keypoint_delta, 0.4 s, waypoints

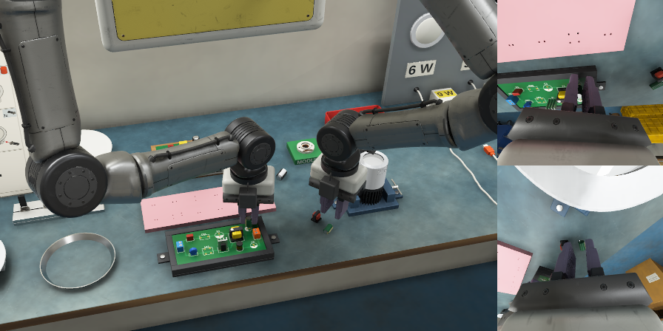R 167 830 879, 0 100 0, 84 0 -54, 20. L -1 838 867, 0 100 0, 100 0 -5, 11. Base. Camera 1703, 0 64 77, 100 0 0

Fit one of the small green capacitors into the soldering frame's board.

R500509500500501501500501501 L500500500489500501511500500 B500500500
